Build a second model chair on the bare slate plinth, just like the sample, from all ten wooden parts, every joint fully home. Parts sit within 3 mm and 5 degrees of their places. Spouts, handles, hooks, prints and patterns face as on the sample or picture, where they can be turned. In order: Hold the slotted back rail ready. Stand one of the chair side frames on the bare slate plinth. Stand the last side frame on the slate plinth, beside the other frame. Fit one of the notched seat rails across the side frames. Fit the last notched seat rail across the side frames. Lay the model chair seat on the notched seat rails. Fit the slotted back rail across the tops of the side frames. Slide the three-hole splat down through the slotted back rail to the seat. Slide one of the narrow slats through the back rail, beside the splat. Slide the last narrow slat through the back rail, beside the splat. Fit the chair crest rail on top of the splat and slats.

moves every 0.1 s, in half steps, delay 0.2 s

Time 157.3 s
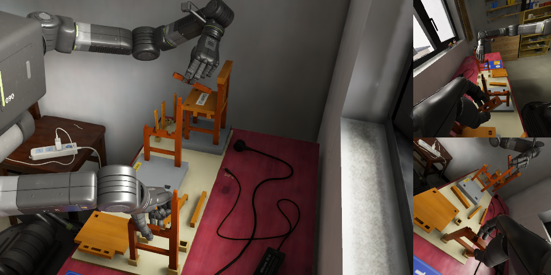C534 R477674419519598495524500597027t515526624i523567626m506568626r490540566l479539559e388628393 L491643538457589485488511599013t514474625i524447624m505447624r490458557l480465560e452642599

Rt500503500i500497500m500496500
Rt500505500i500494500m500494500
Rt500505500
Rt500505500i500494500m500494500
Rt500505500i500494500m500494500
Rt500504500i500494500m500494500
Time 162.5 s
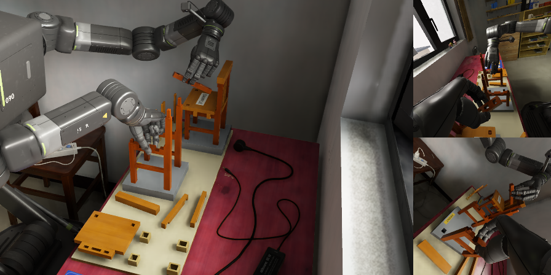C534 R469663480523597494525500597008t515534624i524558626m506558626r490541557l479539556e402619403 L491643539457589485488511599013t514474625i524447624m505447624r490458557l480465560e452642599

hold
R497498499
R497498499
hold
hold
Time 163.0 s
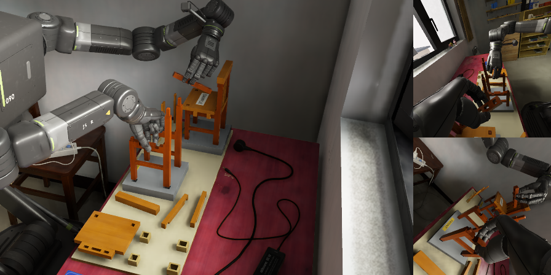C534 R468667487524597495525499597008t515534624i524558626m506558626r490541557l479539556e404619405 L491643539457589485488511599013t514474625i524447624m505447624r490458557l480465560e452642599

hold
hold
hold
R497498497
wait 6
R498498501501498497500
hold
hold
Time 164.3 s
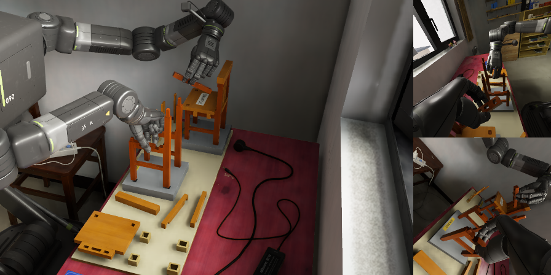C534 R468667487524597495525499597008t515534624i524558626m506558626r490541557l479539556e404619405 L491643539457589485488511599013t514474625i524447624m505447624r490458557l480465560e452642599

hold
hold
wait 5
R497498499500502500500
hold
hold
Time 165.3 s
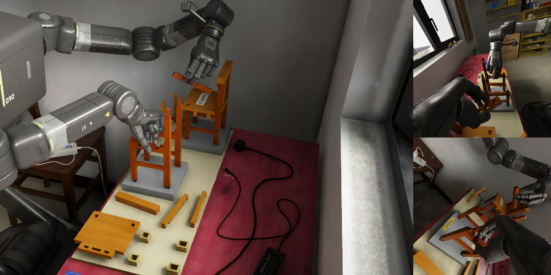C534 R468667487525597495524499597008t515534624i524558626m506558626r490541557l479539556e404619405 L491643539457589485488511599013t514474625i524447624m505447624r490458557l480465560e452642599

hold
hold
R497500499
R497504499
R497508499
R498508501
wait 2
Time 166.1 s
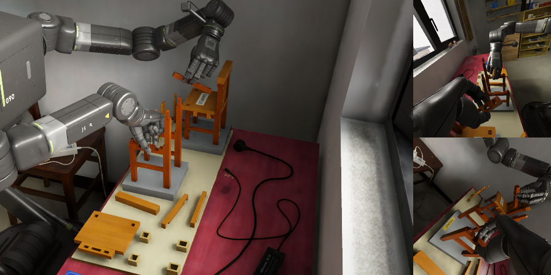C534 R468668487524597495525499597008t515534624i524558626m506558626r490541557l479539556e404620405 L491643539457589485488511599013t514474625i524447624m505447624r490458557l480465560e452642599

hold
hold
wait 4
R497506499
R497514497
R497518497
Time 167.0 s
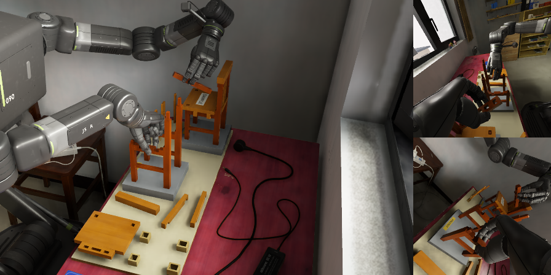C534 R468669487524597495525499597008t515534624i524557626m506558626r490541557l479539556e404620405 L491643539457589485488511599013t514474625i524447624m505447624r490458557l480465560e452642599

R497514499
hold
R497500499
R497500499
hold
hold
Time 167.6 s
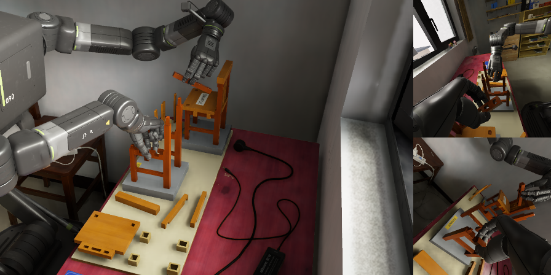C534 R468673487524597495525499597008t515534624i524557626m506558626r490541557l479539556e404622405 L491643539457589485488511599013t514474625i524447624m505447624r490458557l480465560e452642599

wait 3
R497502499t501510497i499494498m500495498l500499501
Rt501500500i500499500m500499500l500500501
Rt500499500i500501500m500501500l500501500
Rt500499500i500502500m500502500l500501500
Rt500499500i500503500m500503500
Rt500498500i500503500m500503500l501500500
Rt500492500i500509500m500508500r500500502l501500501
Rt500494500i499507500r500501504l501500502
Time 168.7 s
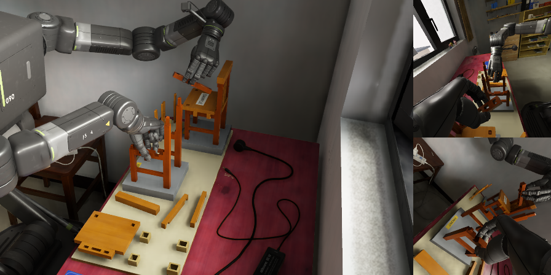C534 R468673487524597495525499597014t515532625i524560626m506561626r490541557l478539556e404623405 L491643539457589485488511599013t514474625i524447624m505447624r490458557l480465560e452642599

Rt500496500r500499506l500500502
Rr500499503l500500502
Rm500500499r500500502
Rr500500502l500500501
hold
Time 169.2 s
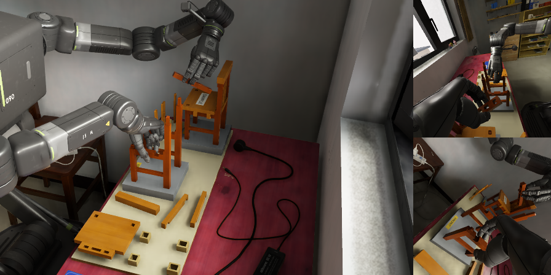C534 R468673487524597495525499597027t515526625i523568626m506568626r490540562l479539558e404623404 L491643539457589485488511599013t514474625i524447624m505447624r490458557l480465560e452642599

Rr500500502
Rr500500502
hold
hold
hold
hold
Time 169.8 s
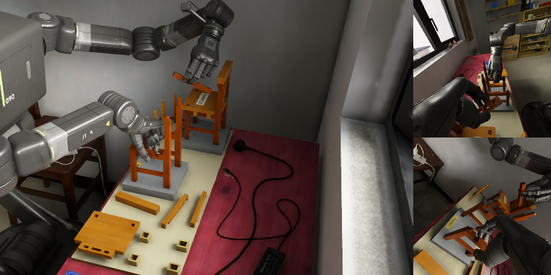C534 R468673487524597495525499597027t515525625i523568626m506567625r490541566l478539559e404623404 L491643539457589485488511599013t514474625i524447624m505447624r490458557l480465560e452642599

hold
R490472502502502499500t500501500i500499499m500499500
R480448505500504500500
R464444508501514502500e489458494
R452456511502524504500t500501500
R444464513502530504500
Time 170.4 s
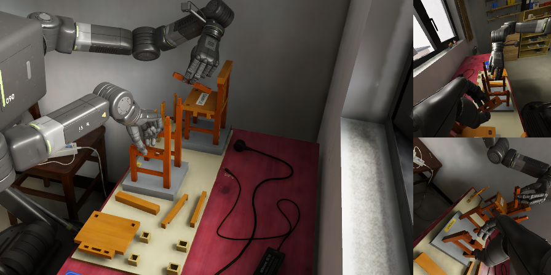C534 R465666488524597495527498596025t515526625i523567625m506567625r490541566l478539559e403620404 L491643539457589485488511599013t514474625i524447624m505447624r490458557l480465560e452642599

R440468513503534505500
R440470504503536505500
R446476494503536505500
R461486478503536505500
R477492464503536505500
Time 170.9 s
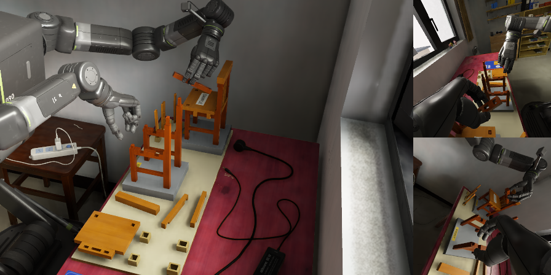C534 R450658489518598490555498584025t515527625i523567625m506567625r490541566l478539559e399610402 L491643539457589485488511599013t514474625i524447624m505447624r490458557l480465560e452642599

R506496460504536505500e481494487
R529498462503534503500e491494495
R545498464503534503500
R552498465503536503500
R553504467503534503500
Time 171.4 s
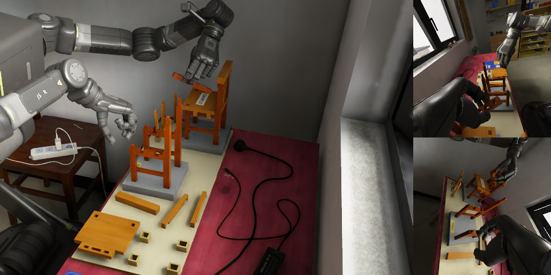C534 R450656480511599489579498561024t515527625i523567625m506567625r490541566l478539559e393608398 L491642539457589485488511599013t514474625i524447624m505447624r490458557l480465560e452642599

R556504468503534503500
R555510470505536502500
R549516473504536500500e520504515
R545526477504536500500e524508518
R542532481504534500500e523512516
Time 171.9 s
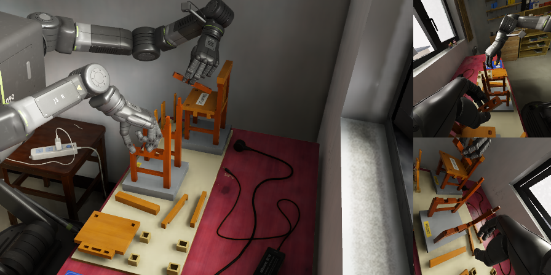C534 R465659472504599491595499532024t515527625i523567625m506567625r490541566l478539559e397609401 L491643539457589485488511599013t514474625i524447624m505447624r490458557l480465560e452642599

R539542484504534500500
R534548487504536500500
R530554488504536500500
R529556491504534498500
R527560492504534498500
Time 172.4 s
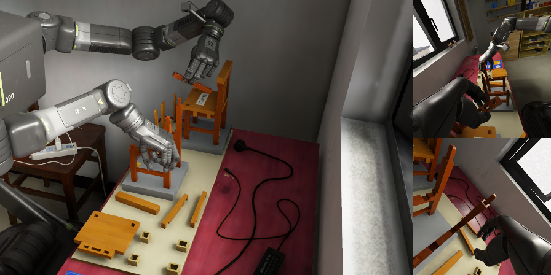C534 R476670467501600494600499498024t515527625i523567625m506567625r490541566l478539559e404613405 L491643539457589485488511599013t514474625i524447624m505447624r490458557l480465560e452642599

R527560492504534498500e527532525
R527558492506534499500e530530530
R524560491504534500500
R519558493504526498500
R511552495502514499500
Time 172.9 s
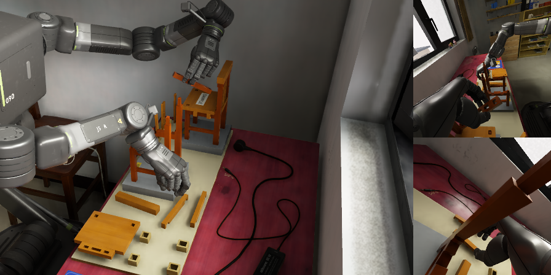C534 R484687465500600499594500466024t515527625i523567625m506567625r490541566l478539559e411622412 L491643539457589485488511599013t514474625i524447624m505447624r490458557l480465560e452642599

R503532497
R499508498499502498500
hold
hold
hold
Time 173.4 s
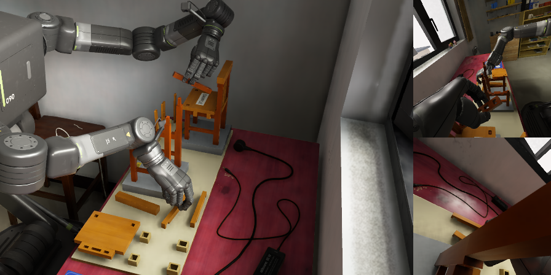C534 R487696464500600500590500457024t515527625i523567625m506566625r490541566l478539559e414629416 L491642539457589485488511599013t514474625i524447624m505447624r490458557l480465560e452642599

R497514499
R497532499
R497536499
R498528501502500499500e503512505
R498516501
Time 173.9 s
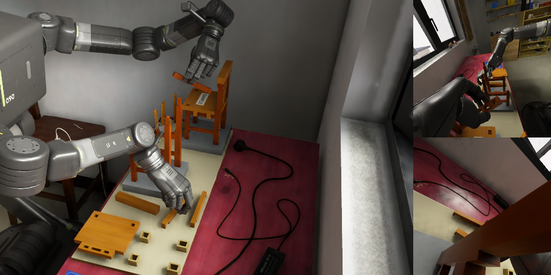C534 R487701464500600500590500457024t515527625i523567625m506567625r490541566l478539559e414631416 L491643539457589485488511599013t514474625i524447624m505447624r490458557l480465560e452642599

hold
Rt501500500
hold
Rt501503500i500499500m500498500
Rt501505500i500497500m500495500
hold
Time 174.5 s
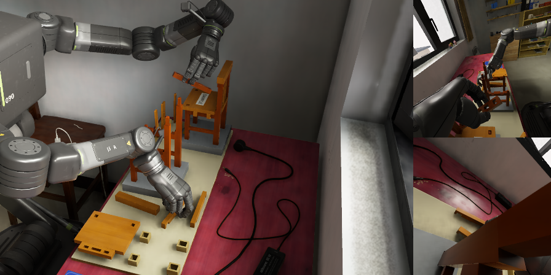C534 R487703465500600501590500457025t514527624i523567625m506566625r490541566l478539559e414632417 L491643539457589485488511599013t514474625i524447624m505447624r490458557l480465560e452642599

Rt501506500i500496500m500495500
Rt501507499i500496500m500495500
Rm500495500
Rt501508499i500496500m500495500
Ri500496500m500495500
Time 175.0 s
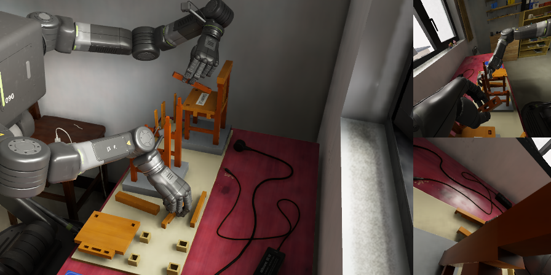C534 R487703465500600501590500457018t514528625i523562625m506560625r490541566l478539559e414632417 L490643539457589485488511599013t514474625i524447624m505447624r490458557l480465560e452642599

Rt502508499i500496500m500495500
Rt502509499i500496500m500495500
Rt502506499i500496500m500499500
Rt502505499i500496500
Ri500495500m500501499
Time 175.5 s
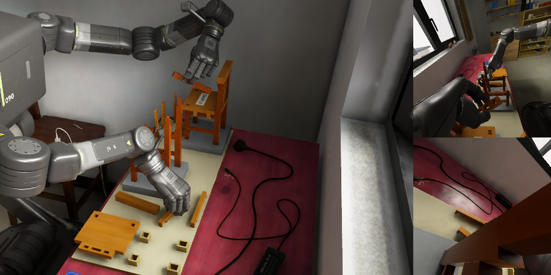C534 R487703465500600501590500457011t513529625i523557625m506553626r490541566l478539559e414632417 L490643539457589485488511599013t514474625i524447624m505447624r490458557l480465560e452642599

R498506496t502513497i500498499m500496498
Rt503524493i498494497m499491496r500500498l501501498
Rt505534488i497491495m499487494r500500497
Rt505536486i497489495m499487493l501501497
Rm498487493r500500497
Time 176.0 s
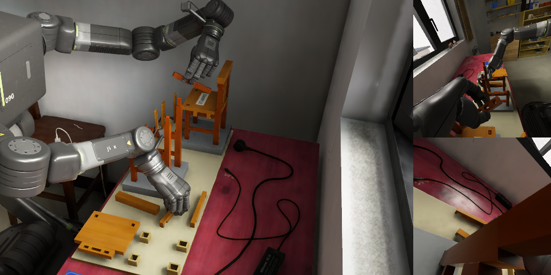C534 R487703465500600501591500457008t513529625i524553625m506552625r490541565l479539559e414632417 L490643539457589485488511599013t514474625i524447624m505447624r490458557l480465560e452642599

Rt505534486m497486493r500500497l500500498
Rl500500498
Rr500500497l500500498
hold
Rr500501497l500501498
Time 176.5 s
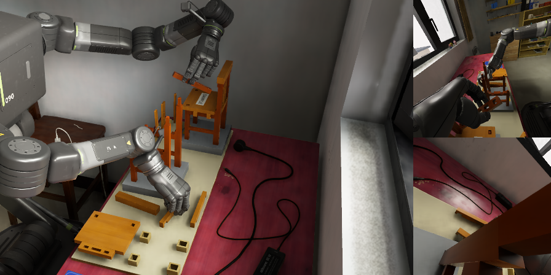C534 R487703465500600501590500457006t514531625i523553625m506552625r490541561l479540555e414632417 L491643539457589485488511599013t514474625i524447624m505447624r490458557l480465560e452642599

hold
hold
Rt504527490m500486492l501499503
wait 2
Rr499500499l502498502
hold
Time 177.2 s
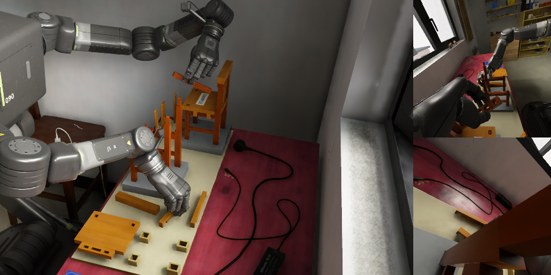C534 R487703465500600501590500457006t513531625i523553625m504552625r491541558l479540555e414632417 L491643539457589485488511599013t514474625i524447624m505447624r490458557l480465560e452642599

Rt503523492
hold
hold
hold
R497490497
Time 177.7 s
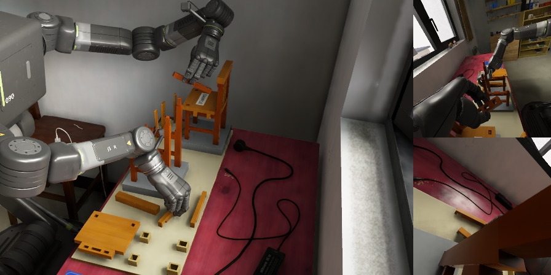C534 R487703465500600501590500457006t513530625i522552625m504551625r490541557l480538556e414632417 L491643539457589485488511599013t514474625i524447624m505447624r490458557l480465560e452642599

R497476497
R497476499
hold
hold
hold
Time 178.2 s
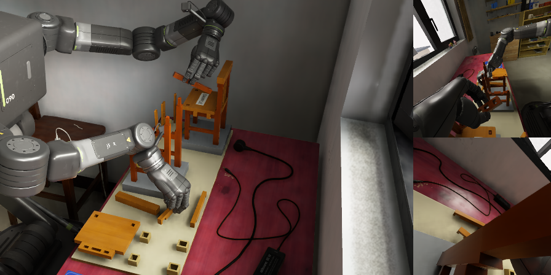C534 R487700465500600501590500457006t514530625i522552625m504550625r490541557l480538556e414631416 L491643539457589485488511599013t514474625i524447624m505447624r490458557l480465560e452642599

hold
R486476493
R471452489
R465442486
R463444486e479466474
R460442490501496502500e477462473
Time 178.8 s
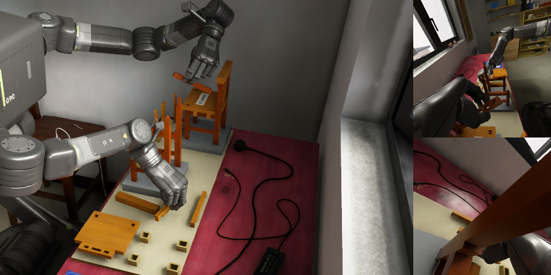C534 R484695464501600500590500457006t514530625i522552625m504550625r490541557l480538556e412628413 L491643539457589485488511599013t514474625i524447624m505447624r490458557l480465560e452642599

R455436492501492502500e471464471
R446428492501488502500e463462467
R438422495499484503500
R442428509499482503500
R454436524501482502500
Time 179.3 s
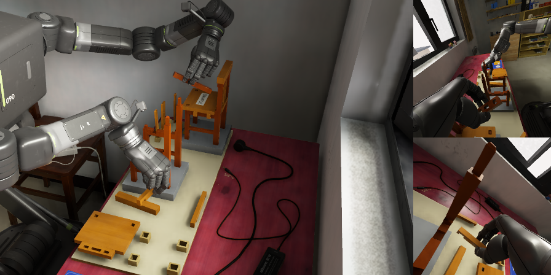C534 R474681461500600501592500461006t514530625i522552625m504550625r490541557l480538556e404618405 L491643539457589485488511599013t514474625i524447624m505447624r490458557l480465560e452642599

R467446542501484502500
R478456561501486502500
R491466581501486502500e540470543
R499476593501488502500
R506486594500490500500
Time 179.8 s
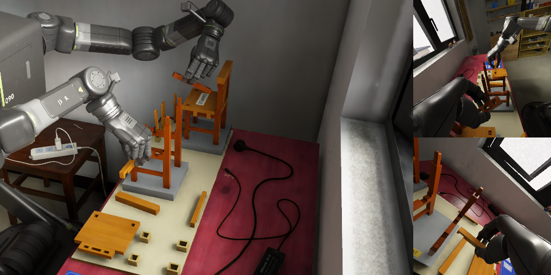C534 R462664467499600501597501475006t514530625i522552625m504550625r490541557l480538556e401611404 L491643539457589485488511599013t514474625i524447624m505447624r490458557l480465560e452642599

R512498587500494500500
R518508582
R520514572e543504564
R514522549e529506548
R506526523
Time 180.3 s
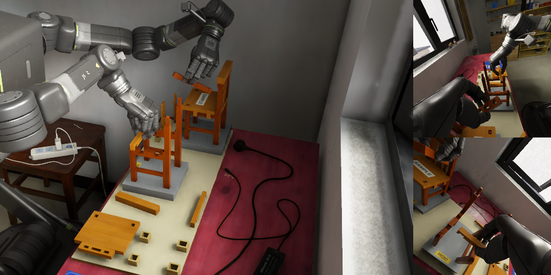C534 R464661493498600501599502484006t514530625i522552625m504550625r490541557l480538556e416607421 L491643539457589485488511599013t514474625i524447624m505447624r490458557l480465560e452642599

R501518506
hold
hold
R497498499500498500500
R497498499
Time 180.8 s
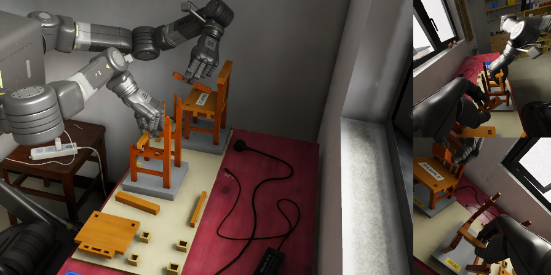C534 R467666501498600501599502484006t514530625i522552625m504550625r490541557l480538556e420609428 L491643539457589485488511599013t514474625i524447624m505447624r490458557l480465560e452642599

hold
hold
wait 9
R499502498
R501506497502502499500
hold
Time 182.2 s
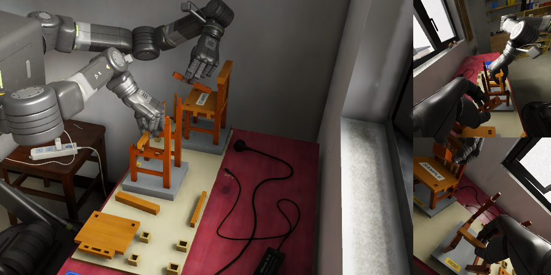C534 R467666501498600501599502485006t514530625i522552625m504550625r490541557l480538556e420609428 L491643539457589485488511599013t514474625i524447624m505447624r490458557l480465560e452642599

R498500496
hold
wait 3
R497500499
R497500499500498500500
R497498499
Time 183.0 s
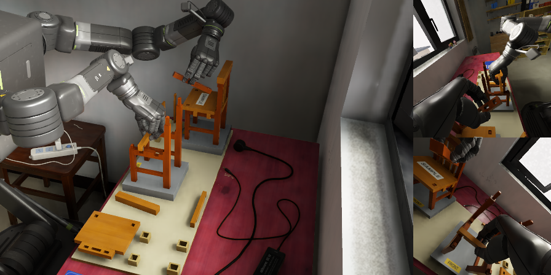C534 R467667500498600501599502484006t514530625i522552625m504550625r490541557l480538556e420610428 L491643539457589485488511599013t514474625i524447624m505447624r490458557l480465560e452642599

hold
hold
R497504499
R497512499
R497516499
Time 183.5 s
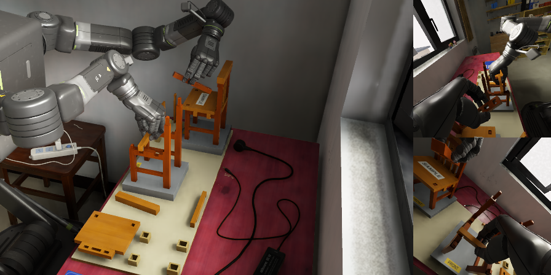C534 R467667500498600501599502485006t514530625i522552625m504550625r490541557l480538556e420610428 L491643539457589485488511599013t514474625i524447624m505447624r490458557l480465560e452642599

R497516499
R497516499
R497514499
R497512499
hold
